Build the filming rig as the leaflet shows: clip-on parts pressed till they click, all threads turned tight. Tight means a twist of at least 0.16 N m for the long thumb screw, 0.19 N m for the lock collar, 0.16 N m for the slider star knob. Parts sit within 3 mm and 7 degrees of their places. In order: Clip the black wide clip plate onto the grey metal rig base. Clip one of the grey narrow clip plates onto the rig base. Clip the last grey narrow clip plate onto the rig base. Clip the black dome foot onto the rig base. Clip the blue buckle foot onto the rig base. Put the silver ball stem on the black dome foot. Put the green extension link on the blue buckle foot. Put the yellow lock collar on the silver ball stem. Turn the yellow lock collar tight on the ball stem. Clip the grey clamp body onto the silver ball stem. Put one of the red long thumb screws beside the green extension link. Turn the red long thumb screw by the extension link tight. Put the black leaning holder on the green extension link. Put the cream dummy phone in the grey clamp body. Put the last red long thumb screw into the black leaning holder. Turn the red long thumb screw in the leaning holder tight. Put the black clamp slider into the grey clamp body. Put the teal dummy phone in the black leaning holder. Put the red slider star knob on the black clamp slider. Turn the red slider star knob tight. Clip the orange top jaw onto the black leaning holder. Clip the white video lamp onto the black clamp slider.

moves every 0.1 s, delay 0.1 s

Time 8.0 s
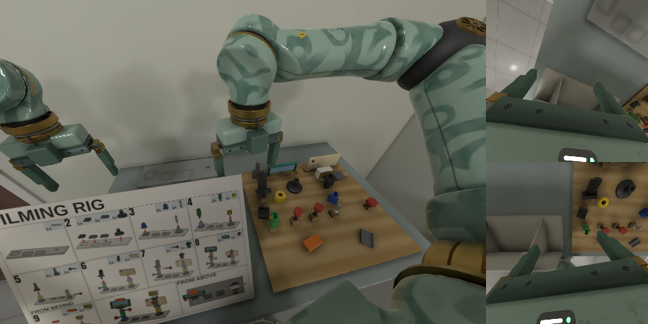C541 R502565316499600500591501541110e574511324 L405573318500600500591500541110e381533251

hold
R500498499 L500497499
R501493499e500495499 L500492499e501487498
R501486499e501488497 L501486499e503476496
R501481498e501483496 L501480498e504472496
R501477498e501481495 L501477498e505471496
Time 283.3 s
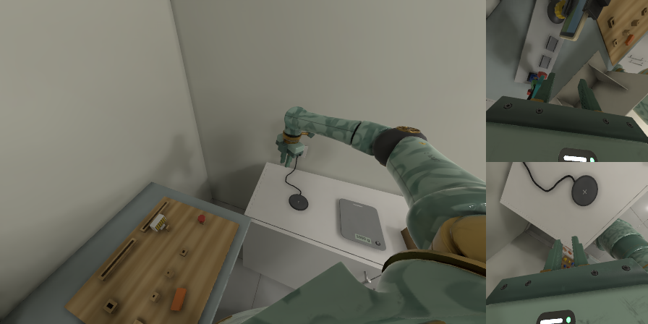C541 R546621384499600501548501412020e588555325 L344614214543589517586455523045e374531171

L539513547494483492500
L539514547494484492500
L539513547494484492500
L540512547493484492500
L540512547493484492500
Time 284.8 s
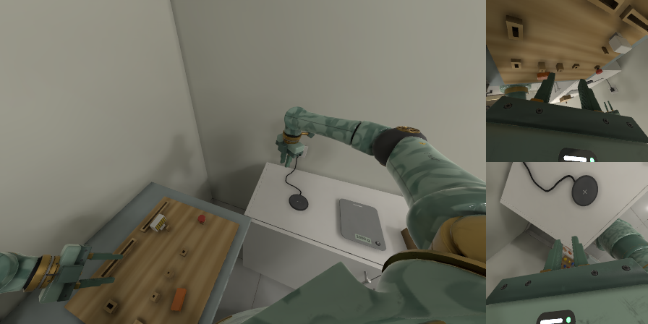C541 R546621384499600501548501412020e588555325 L410635291562574526507462592045e370568207

L539512546490486492500
L539512546490486491500
L539513546490486491500
L538514545489486491500
L537513545489487491500
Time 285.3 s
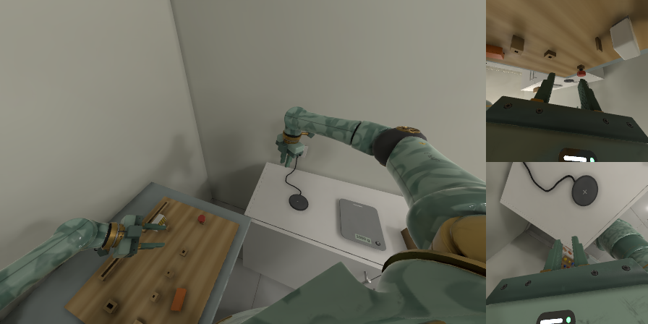C541 R546621384499600501548501412020e588555325 L432642317567568528478483596045e381581232

L535513541491488492500
L532513535492490494500
L524513524495494497500
L516512513499497499500
L507508505
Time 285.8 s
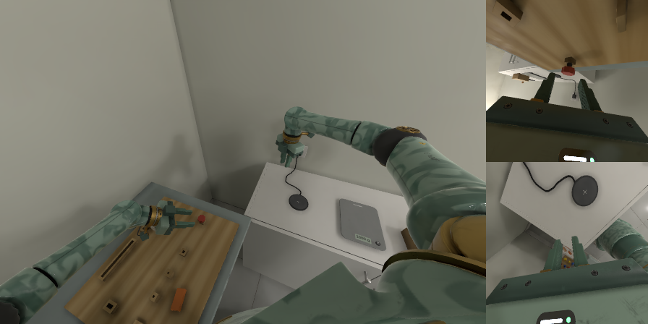C541 R546621384499600501548501412020e588555325 L450649335571564530461500592045e399587252

hold
hold
L500500499
hold
hold
hold
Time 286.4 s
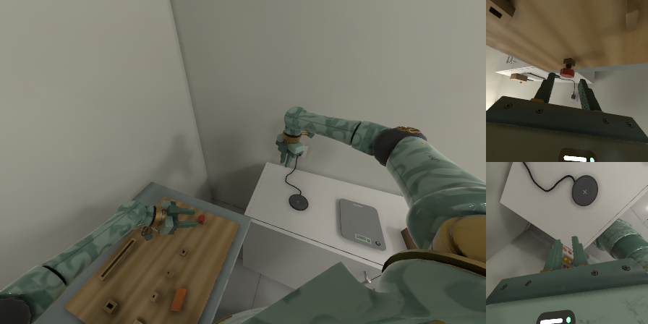C541 R546621384499600501548501412020e588555325 L451651336570564531460500592045e401588253

hold
hold
L499500500
hold
L500499500
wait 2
L505505502
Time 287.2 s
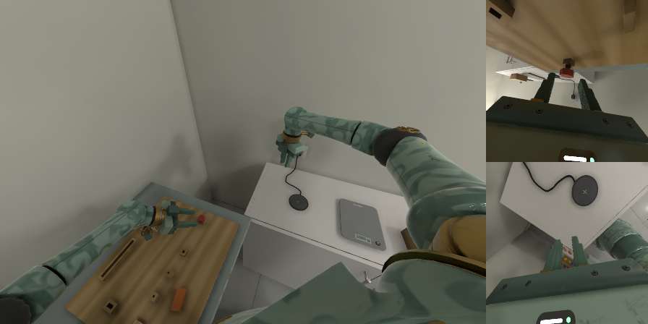C541 R546621384499600501548501412020e588555325 L451651336570564531460500592045e401588253

L510510504
L512511505
L511510505
L511510504
L510509504
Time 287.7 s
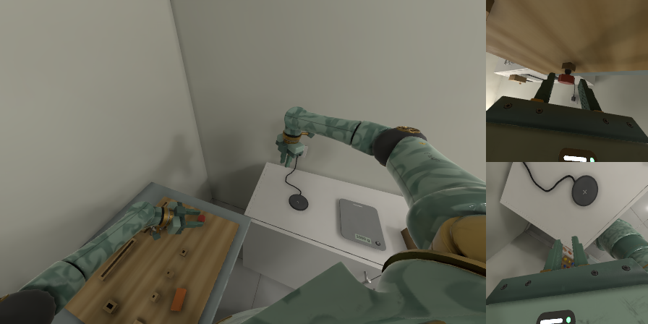C541 R546621384499600501548501412020e588555325 L456656339570564531460500592045e408590256

L506505503
hold
hold
L500499499500500500460
L500499499500500500460
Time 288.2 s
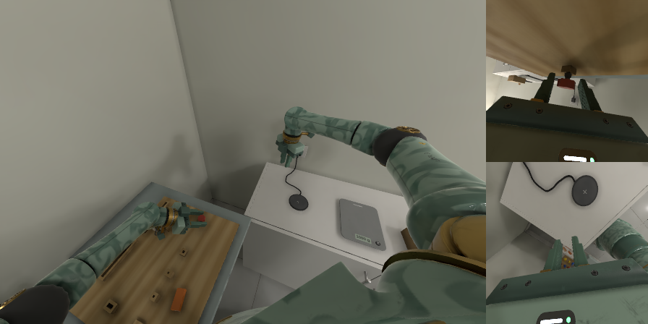C541 R546621384499600501548501412020e588555325 L458658340570564531460500592045e412591258

L500500500500500500460
hold
hold
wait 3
L500490500
L500479500e481490498
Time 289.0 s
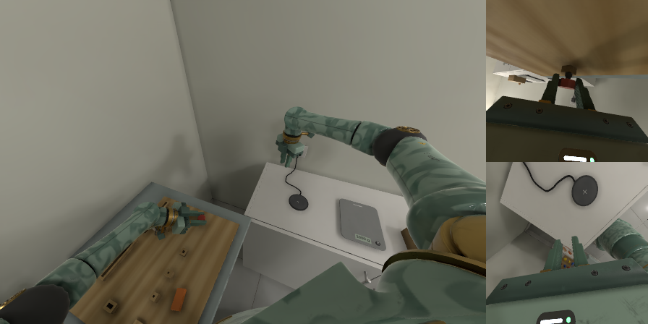C541 R546621384499600501548501412020e588555325 L458658340570564531460500592030e412591258

L500471499
L500469498
L500463499
L500459500
L500465499
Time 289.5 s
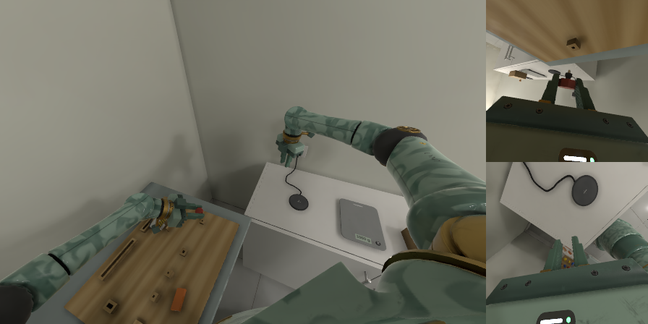C541 R546621384499600501548501412020e588555325 L458642340570564531460499592030e401584257

L500475499
L500486500
hold
hold
hold
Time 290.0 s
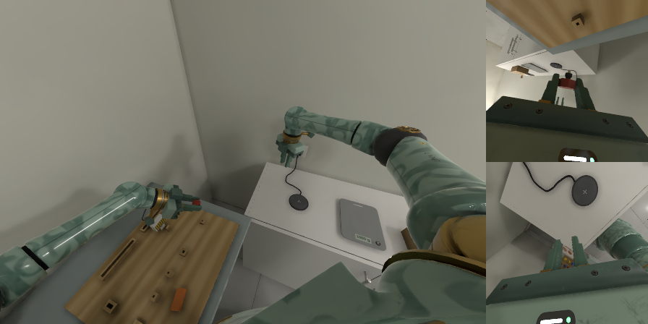C541 R546621384499600501548501412020e588555325 L458631340570564531460500592030e396578257

hold
B496496498
B490489495
B486486493
B488488494
hold
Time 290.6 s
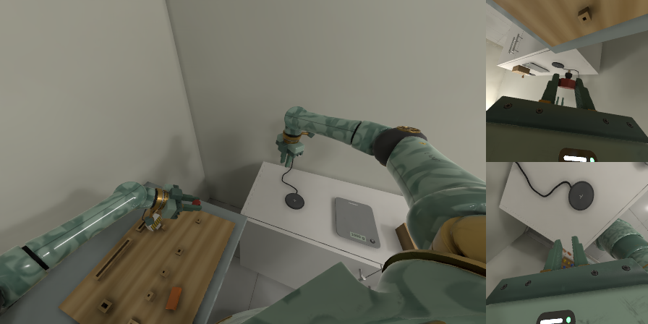C541 R546621384499600501548501412020e589555325 L458631340571564531460500592030e396578256

hold
hold
hold
hold
hold
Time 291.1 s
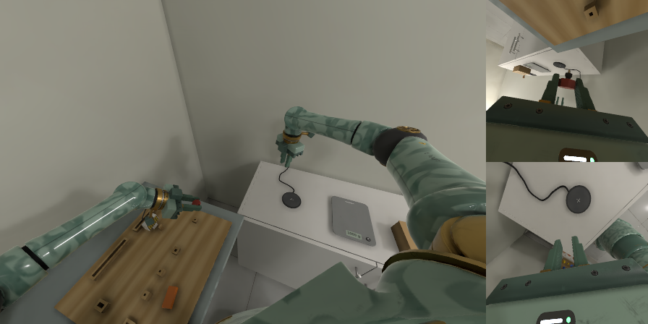C541 R546621384499600501548501412020e589555325 L458631340571564531460500592030e396578256

hold
R498500500
hold
hold
L489500488500500506500
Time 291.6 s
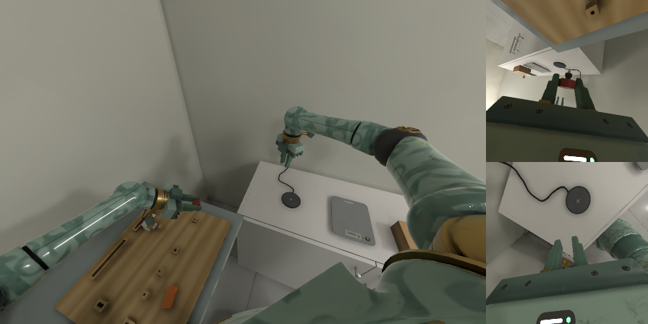C541 R546621384499600501548501412020e589555325 L458631340570564531460500592030e396578257

L475501477500501512500
L463502466500502516500
L455503459499502520500
L453502455499502522500
L452502454498503522500
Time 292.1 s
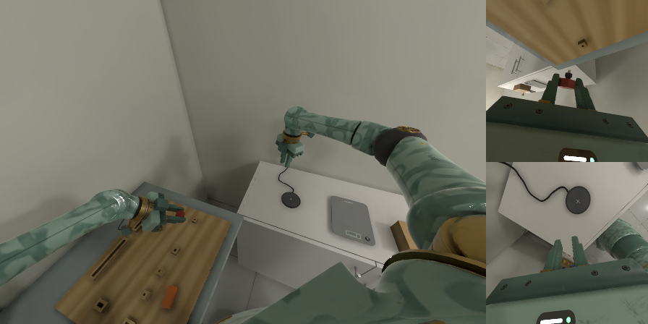C541 R546621384499600501548501412020e588555325 L443632327554579530463490592030e383570247

L450502453497503523500
L449501454497503524500
L449501454496503524500
L449501454495503523500
L449500455495503523500
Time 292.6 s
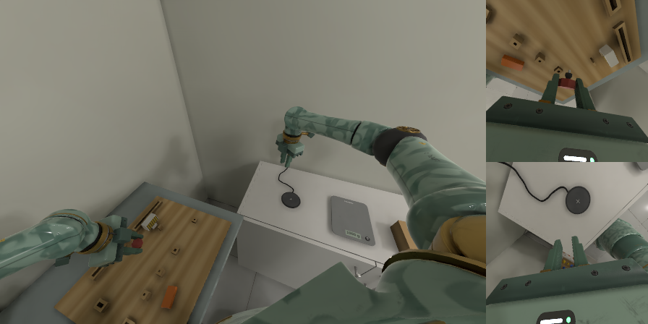C541 R546621384499600501548501412020e588555325 L415632302516595525474479594030e370558229

L449500455494503523500
L448499454493504522500
L448499454493504522500
L449498454492503523500e497491469
L449498453492503523500e499491469
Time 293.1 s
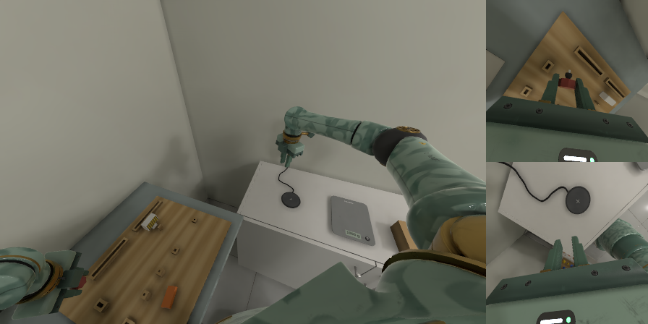C541 R546621384499600501548501412020e588555325 L387632277477596516489481598030e366552210

L449497454491503522500
L450497454490502522500
L452497457491502521500
L456497463492502518500
L465497474494501511500
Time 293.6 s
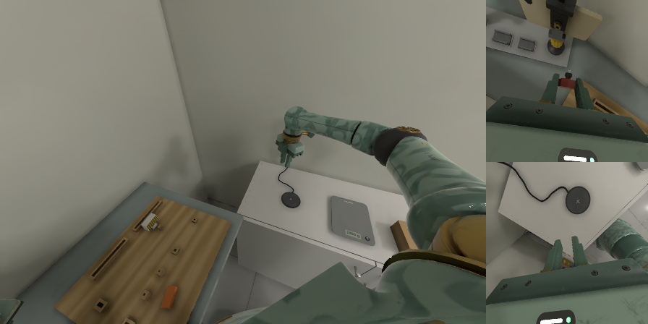C541 R546621384499600501548501412020e588555325 L360631253441581504499494600030e367549193

L475498486497500505500
L487499495
hold
L500499499500500501500
L500500499
